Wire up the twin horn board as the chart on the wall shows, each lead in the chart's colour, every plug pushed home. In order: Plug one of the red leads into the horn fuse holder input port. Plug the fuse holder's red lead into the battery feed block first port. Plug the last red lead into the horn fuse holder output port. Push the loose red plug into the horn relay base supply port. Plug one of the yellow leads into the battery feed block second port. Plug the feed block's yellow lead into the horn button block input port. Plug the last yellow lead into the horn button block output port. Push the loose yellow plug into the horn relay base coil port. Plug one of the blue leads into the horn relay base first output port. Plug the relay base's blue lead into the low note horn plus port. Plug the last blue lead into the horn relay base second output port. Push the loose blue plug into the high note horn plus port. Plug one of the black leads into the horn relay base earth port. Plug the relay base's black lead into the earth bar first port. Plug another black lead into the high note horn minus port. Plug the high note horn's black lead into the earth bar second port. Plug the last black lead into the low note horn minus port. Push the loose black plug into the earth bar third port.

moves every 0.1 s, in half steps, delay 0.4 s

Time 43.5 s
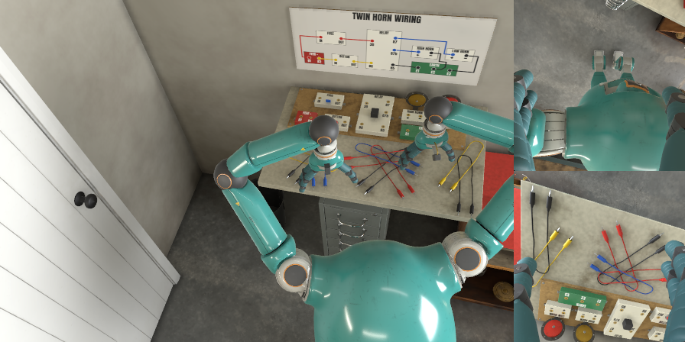C555 R576813454500600500400500499126t500425646i512574647m488574647e640776421 L500786425500600500600500502126t500575645i512426647m488426647e435765425

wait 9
Rt500501500i500499500m500499500 L497506503498498499500
Rt500509500i500491500m500491500 L478532516491492500500
Rt500512500i500488500m500488500 L457566533482484501500
Rt500511499i500489499m500489499 L438594541473476501500
Rt500508499i500490499m500490499 L429612537469472502500e425572496
Rt500506500i500489500m500489500 L425622522464470502500e420576482
Rt500506500i500488500m500488500 L425628506460470502500e423576472
Rt500506500i500488499m500488499 L427630492456468500500e427572462
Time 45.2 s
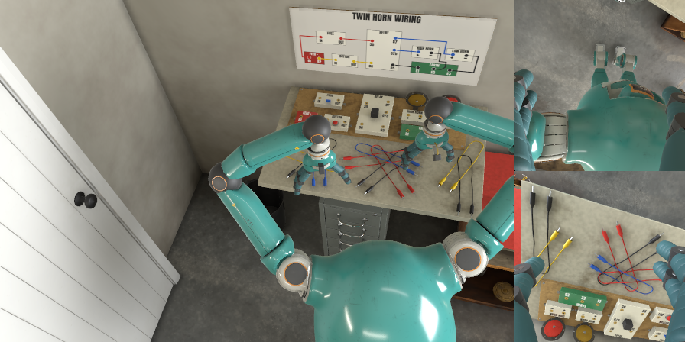C555 R576813454500600500400500499108t500437646i512562647m488562647e640776421 L492799431500599488599502512126t500575645i512426647m488426647e426774427

Rt500507500i500488494m500488494 L431630478457466499500
Rt500508500i500487489m500487489 L439624465457466499500
Rt500509500i500487486m500487486 L443622451455464498500
Rt500509496i500489490m500489490 L447618442452460499500
Rt500509492i500490495m500490495 L449618432451456502500
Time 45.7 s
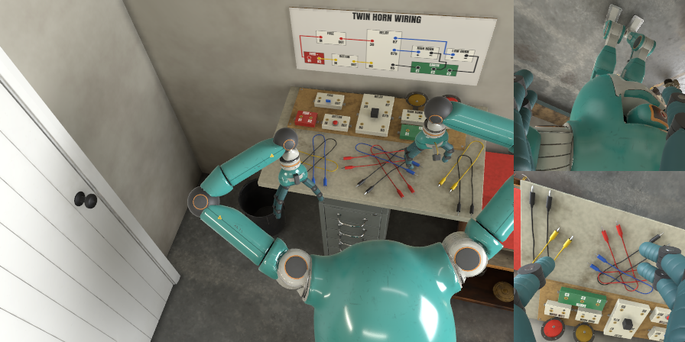C555 R576813454500600500400500499080t500447646i512543645m488543645e640776421 L473832430508588453592512538126t500575645i512426647m488426647e406794419

Rt500509488i500491498m500491498 L451618428449452506500
Rt500512487i500494499m500494499 L453616429450450509500
Rt500510492i500495500m500495500 L451618433453452517500
Rt500508496i500495500m500495500 L447620437457454523500
Rt500506499i500495500m500495500 L443624442459460528500e495532502
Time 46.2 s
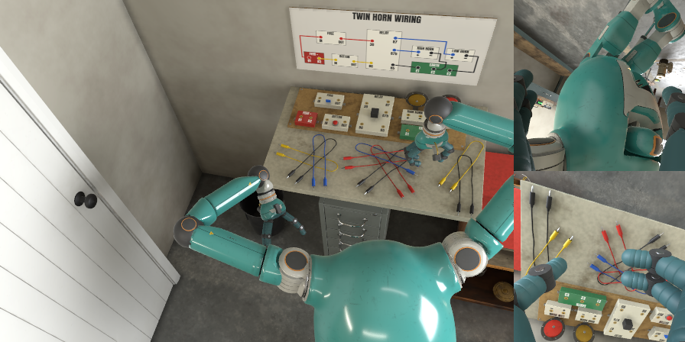C555 R576813454500600500400500499046t500462638i512525631m488525631e640776421 L460864414532559426571536560126t500575645i512426647m488426647e394806403

Rt500505500i500497500m500497500 L438628447463466530500e501540522
Rt500507500e500500500 L441626455469474530500e504552530
L445624456473478532500
Rt500505500 L450626454477482532500
Rt500502499i500497499m500497499 L456630452481484529500
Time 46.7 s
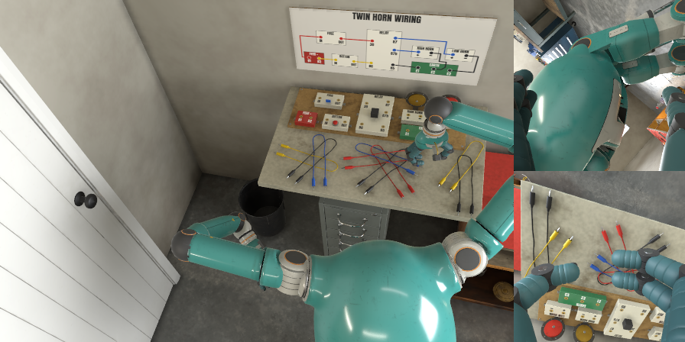C555 R576813454500600500400500499026t500475629i512518631m488518631e640776421 L446896397554537425534572561126t500575645i512426647m488426647e392815401

Rt500502500i500499500m500499500 L465632450482486527500
Rt500501500i500501500m500501500 L475632448482486525500e528606517
Ri500501500m500501500 L486628442485484524500e531608505
L496632435485482524500
L510626428485482524500
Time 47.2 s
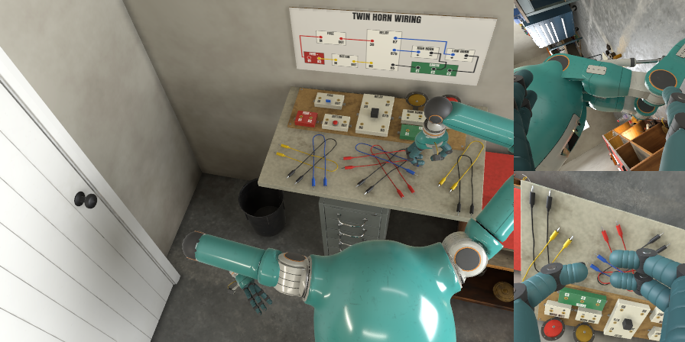C555 R576813454500600500400500499018t500481629i512516630m488516630e640776421 L433930385558535427503589545126t500575645i512426647m488426647e395838408

L520616426487480520500
L523592432488482517500
L523568442490486513500
L513536471496492509500
hold
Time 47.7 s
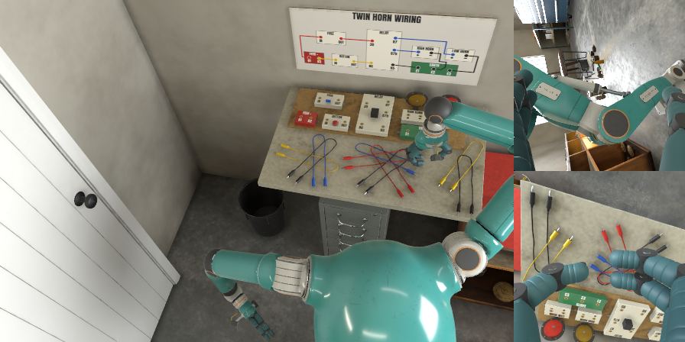C555 R576813454500600500400500499019t500482629i512517630m488517630e640776421 L434964367563536431479593529126t500575645i512426647m488426647e406869403

L497500501
hold
hold
hold
B500501499
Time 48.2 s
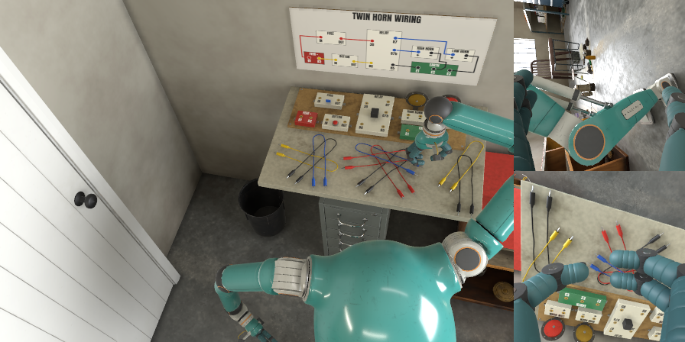C555 R576813454500600500400500499019t500482629i512517630m488517630e640776421 L437973360566537434471593523126t500575645i512426647m488426647e410878397

B501504497
L500500500 B503508495
B505513492
B506517489
B507521486
B509525483
B510528481
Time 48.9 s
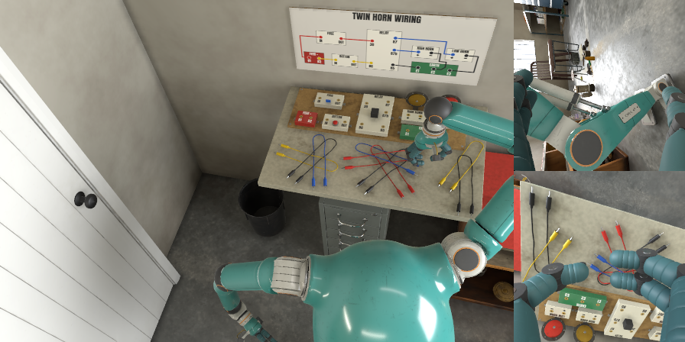C555 R575813454500600500400500500019t500482629i512517630m488517630e638776421 L435973361565537433471593524126t500575645i512426647m488426647e407878400

B511531479
B512533478
B513536476
B513537475
B514538474
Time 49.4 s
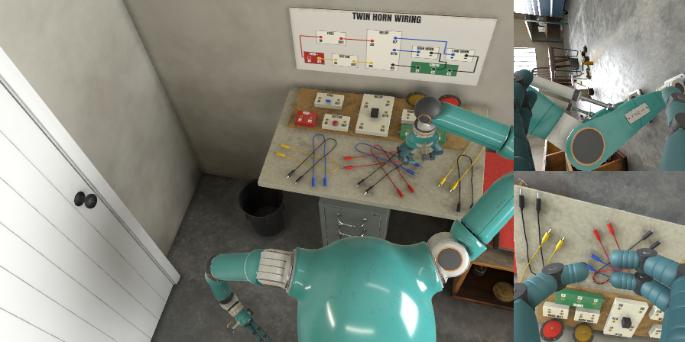C555 R568813456500600500400500506019t500482629i512517630m488517630e628776418 L423973371561537430473593525126t500575645i512426647m488426647e397878412

B514538475
B514537475
B514536475
B513536475
B512535477
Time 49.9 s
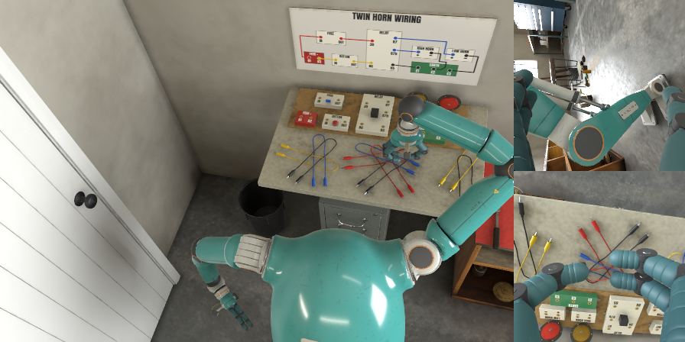C555 R557813459500600500401500515019t500482629i512517630m488517630e614776416 L405973388554537424475593528126t500575645i512426647m488426647e383878432

B512533478
B511530480
B510526482
B508523485
B507520487
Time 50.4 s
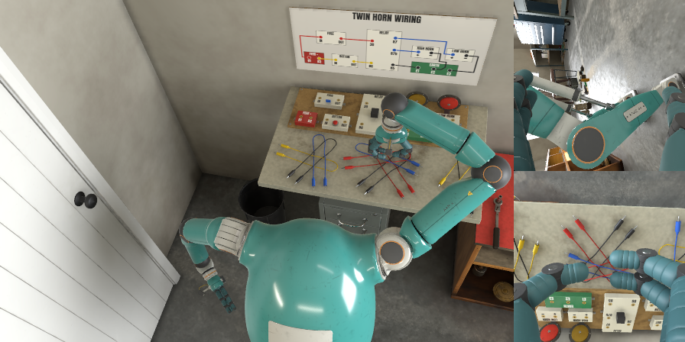C555 R547813463500600500403500524019t500482629i512517630m488517630e600776415 L389973406547537420478593530126t500575645i512426647m488426647e371878451

B505515489
B504511492
B502507495
hold
hold
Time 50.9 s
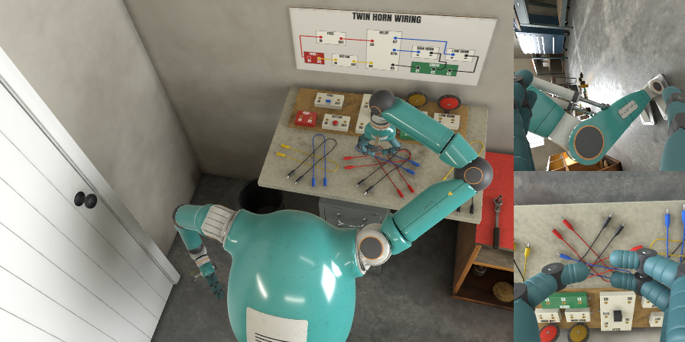C555 R540813466500600500404500529019t500482629i512517630m488517630e591776415 L379973419542537417480593531126t500575645i512426647m488426647e365878464

hold
hold
hold
hold
hold
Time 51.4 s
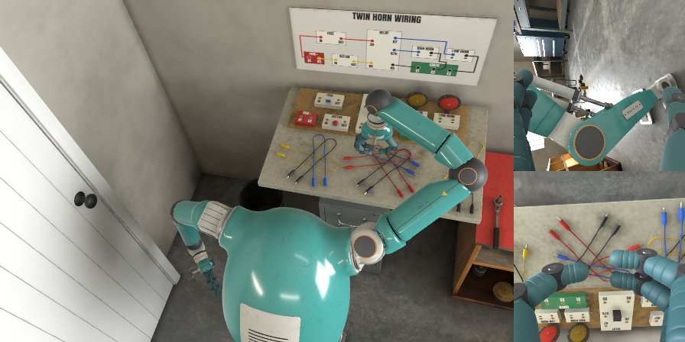C555 R540813466500600500405500531019t500482629i512517630m488517630e590776415 L378973422541537417480593531126t500575645i512426647m488426647e364878466

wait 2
R500502504502500501500
R499504513504498500500
R499508522509496500500
R499512528511494500500
R499514537515492500500
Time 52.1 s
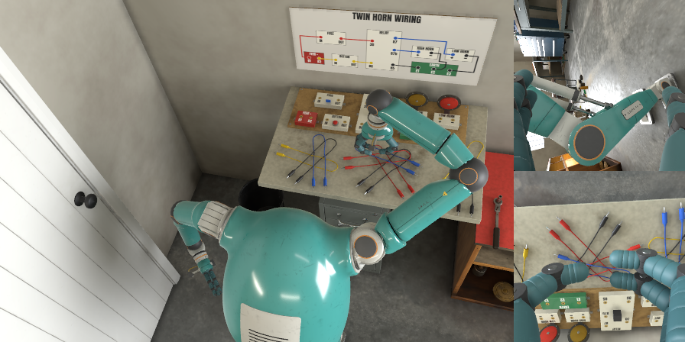C555 R540813467500600501405500531019t500482629i512517630m488517630e590776415 L378973422541537417480593531126t500575645i512426647m488426647e364878466

R498514545520490500500
R497516551522488499500
R498516558524486500500
R497518566528482497500e501506507
R496516573532478497500
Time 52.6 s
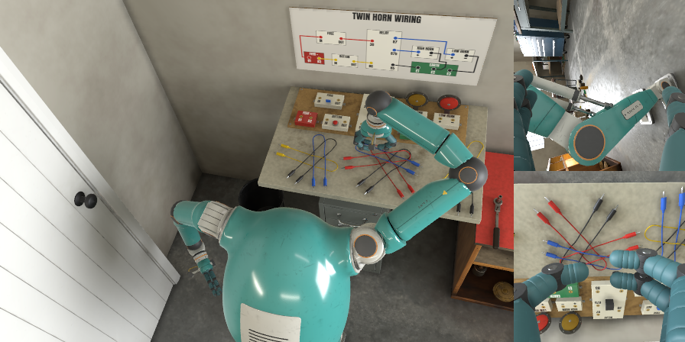C555 R539816476499599512403496525019t500482629i512517630m488517630e590778417 L378973422541537417480593531126t500575645i512426647m488426647e364878466

R495512576536476494500
R493510580538472493500
R490508583542468490500
R486504581545464487500
R481498579547460483500
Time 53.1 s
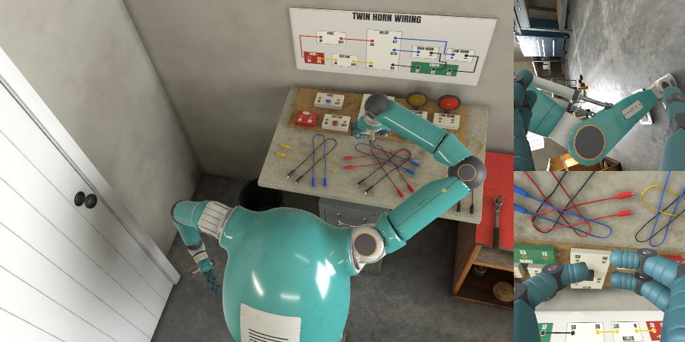C555 R538820494498593538400495506019t500482629i512517630m488517630e591781420 L378973422541537417480593531126t500575645i512426647m488426647e364878466

R474494574547458482500
R465490570550454481500
R456488561553450479500
R448486549554448478500e505520509
R439486534553450479500
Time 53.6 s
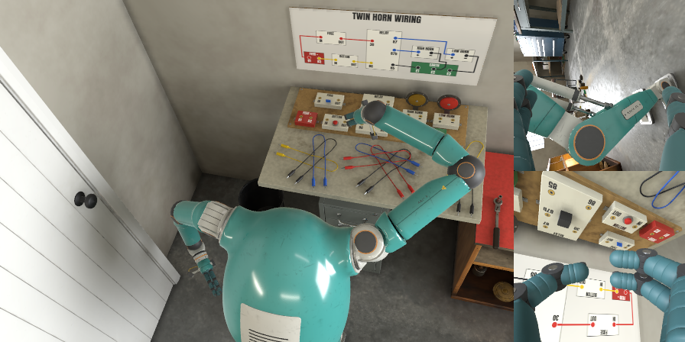C555 R533820517490572569404512473019t500482629i512517630m488517630e592786424 L378973422541537417480593531126t500575645i512426647m488426647e364878466

R430486520549450487500
R424490504544450495500e502526514
R420494489534452506500e501520513
R419502475518454519500e500520515
R425510467500456530500e497516516
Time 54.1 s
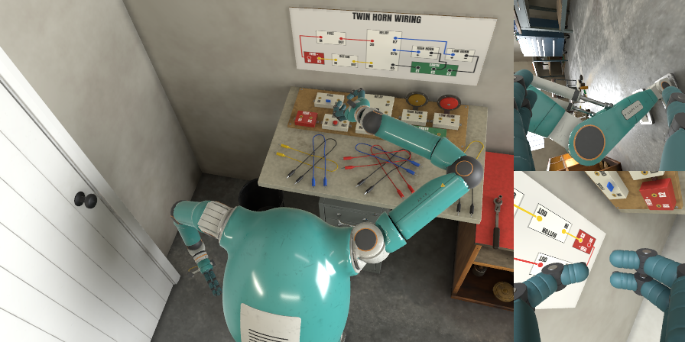C555 R518816529463538585429547448019t500482629i512517630m488517630e594793427 L378973422541537417480593531126t500575645i512426647m488426647e364878466

R437516464481462538500e495510515
R450518465469470536500e494504515
R460520467459474534500e492498514
R469524467454476530500e492502514
R473526466449480526500e493500512
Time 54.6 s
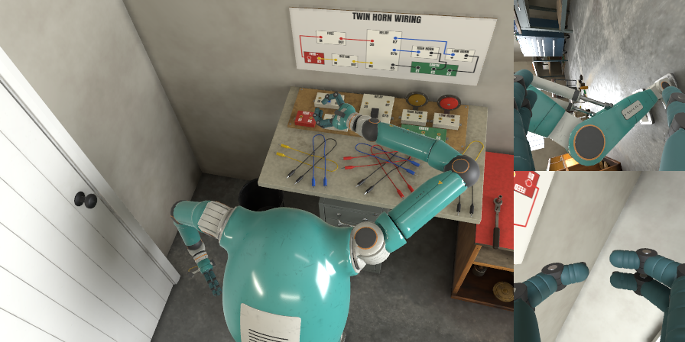C555 R497816522427517566444541428019t500482629i512517630m488517630e593797431 L378973422541537417480593531126t500575645i512426647m488426647e364878466

R476530465445482520500e490496513
R481530463445482515500e491494511
R486534463442482512500e490496513
R487536459442482507500e489498515
R491542455441482500500e489500515
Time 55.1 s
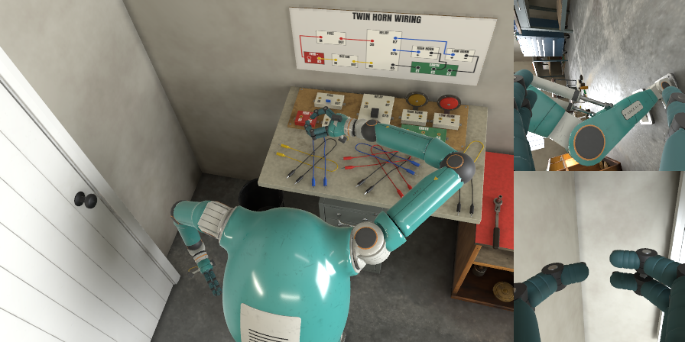C555 R488823512411519542456492410019t500482629i512517630m488517630e591797435 L378973422541537417480593531126t500575645i512426647m488426647e364878466

R498542451444480493500e486496516
R502546446446476483500e486496518
R509550445455472474500e481496522
R519554447469466462500e481500524
R530550456486462457500e480504526
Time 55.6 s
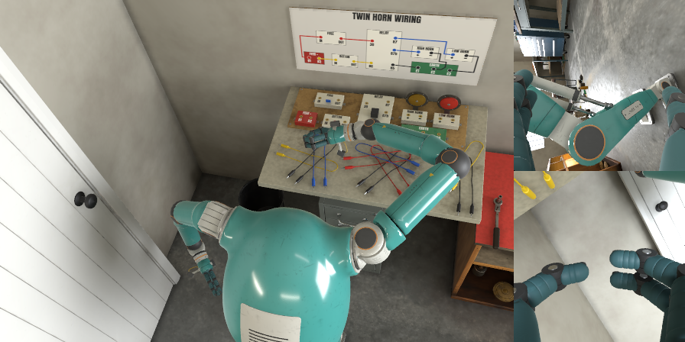C555 R485833500406531512472445422019t500482629i512517630m488517630e588796438 L378973421541537417480593531126t500575645i512426647m488426647e364878466

R537544470501460457500e480506526
R542536488513460460500e481502522
R546532500521462461500e482502521
R547526512523464462500e482506521
R548520519522466466500e483506519
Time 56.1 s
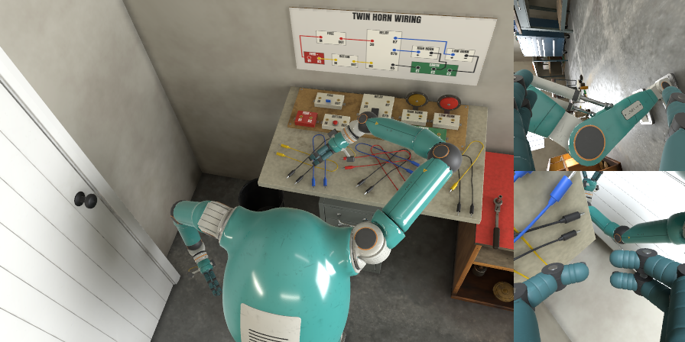C555 R491847487423559477474437427019t500482629i512517630m488517630e584797444 L378973422541537417480593531126t500575645i512426647m488426647e364878466

R548512525523470468500e484502517
R546506529523474468500e484502517
R545504531520476469500e487506514
R545502533517480472500e487508514
R541498531514484473500e489504510
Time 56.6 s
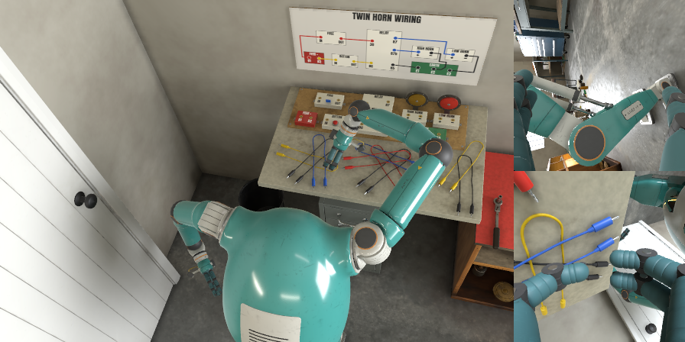C555 R505854490456585472483461409019t500482629i512517630m488517630e579798449 L378973422541537417480593531126t500575645i512426647m488426647e364878466

R537494529513488475500e489504510
R533492525511490479500e492504508
R530494522510492482500e492502508
R524492519509494484500e493500506
R521492516506494485500e492504508
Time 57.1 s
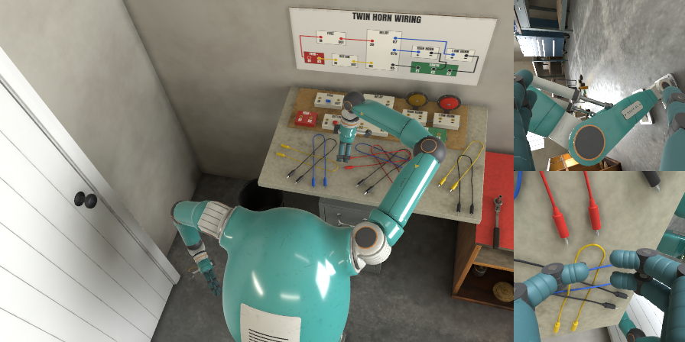C555 R517854499483597480492479403019t500482629i512517630m488517630e576800453 L378973422541537417480593531126t500575645i512426647m488426647e364878466

R516492514505496489500e496506505
R511494509503498493500
R508498506502498495500
hold
hold
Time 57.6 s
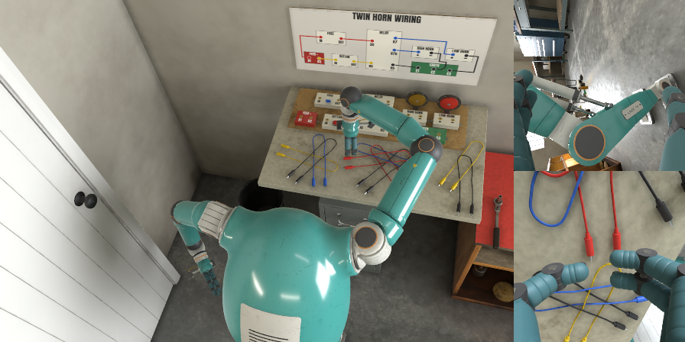C555 R524852504497599487495487401019t500482629i512517630m488517630e574801455 L378973422541537417480593531126t500575645i512426647m488426647e364878466

hold
R498516499
R496532500
R494542499500498500500
R494542499
R493540501500498500500
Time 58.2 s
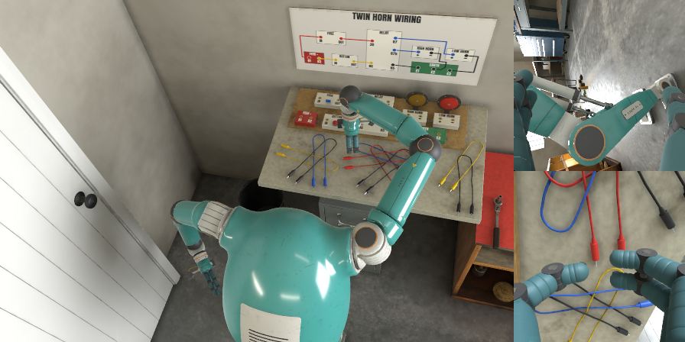C555 R525852505500599488496488401019t500482629i512517630m488517630e574801455 L378973422541537417480593531126t500575645i512426647m488426647e364878466

R496538500
R496538500500498500500
R494538499
R496534500
R499528502
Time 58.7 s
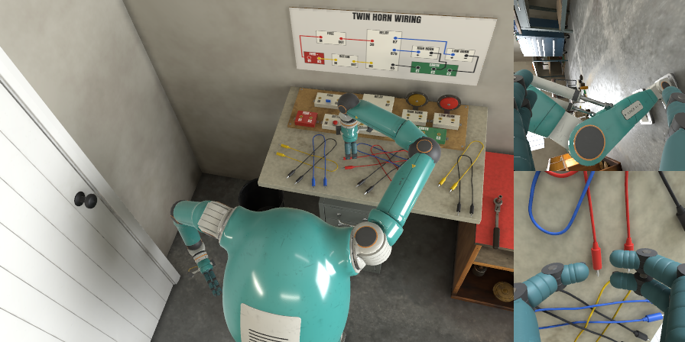C555 R523863505500599488497488401019t500482629i512517630m488517630e574806456 L378973422541537417480593531126t500575645i512426647m488426647e364878466

R500520500
R500512500
R501510498
Rt500498502
Rt500498503
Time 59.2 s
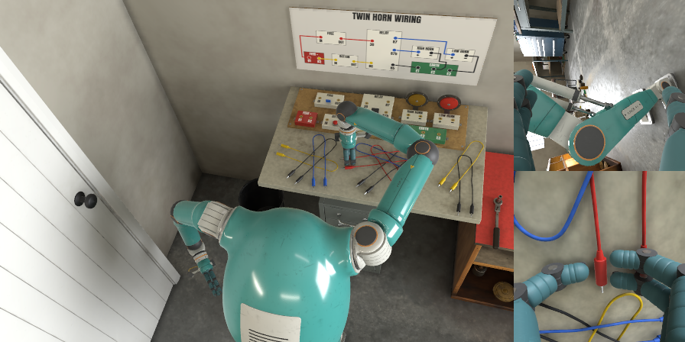C555 R522871505500599488498488401018t500482628i512517630m488517630e574810457 L378973422541537417480593531126t500575645i512426647m488426647e364878466

hold
Rt500502503i500496500m500496500
Rt500503502i500495500m500495500
R502510496
Rt500502502i500495500m500495500
Ri500495500m500495500
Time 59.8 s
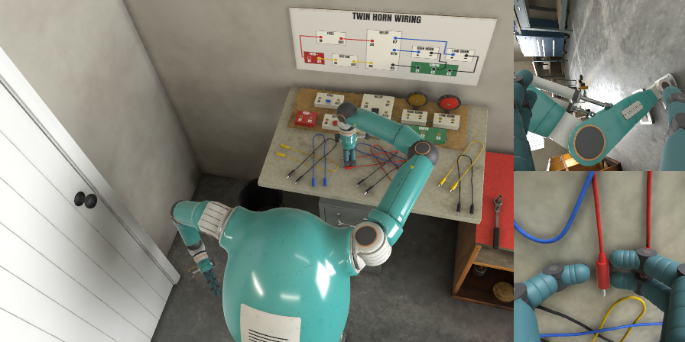C555 R522872505500599489498489401016t500483628i512517630m488517630e574810457 L378973422541537417480593531126t500575645i512426647m488426647e364878466

Rt500497502i500499500m500499500
Rt500498501i500500499
Rt500500501i500499498m500499498
R501508498m500499499
Rt500501501i500498499m500498499
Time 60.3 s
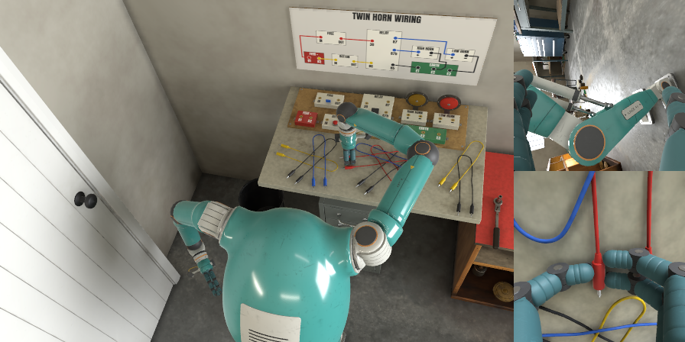C555 R522872505500599489498489401008t500486628i512511631m488511631e574810457 L378973422541537417480593531126t500575645i512426647m488426647e364878466

Ri500498500
hold
hold
R502508501506498501500
R501508503513498499500
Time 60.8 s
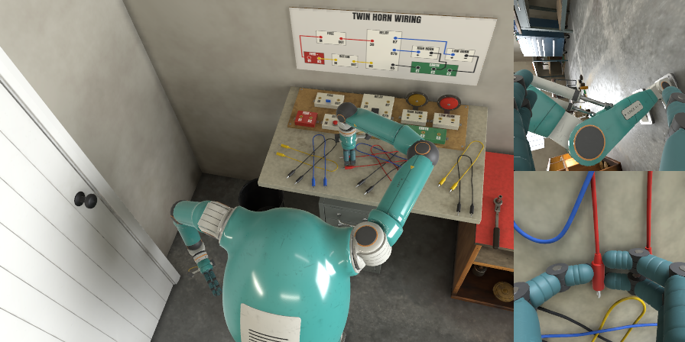C555 R522872505500599489498489401008t500486627i512511630m488511630e574810457 L378973422541537417480593531126t500575645i512426647m488426647e364878466

R502508505518500499500
R500510509517500501500
R501510507511500500500t500501501
Rt500502500m500499501
R501502503
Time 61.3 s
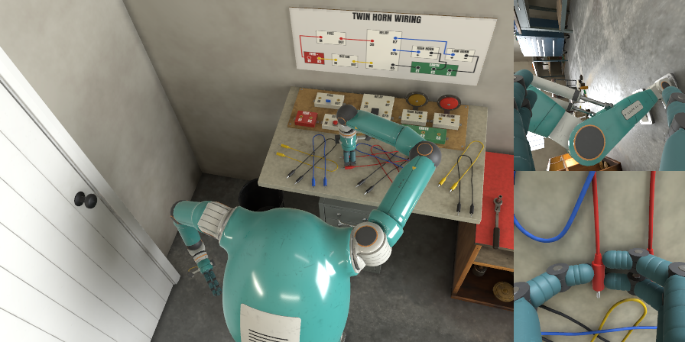C555 R522872505500600497499497400008t500486627i512511630m488511629e576810455 L378973421541537417480593531126t500575645i512426647m488426647e364878466

R501492503
R501480503
R501472503m500498500
R500480500
R500492500
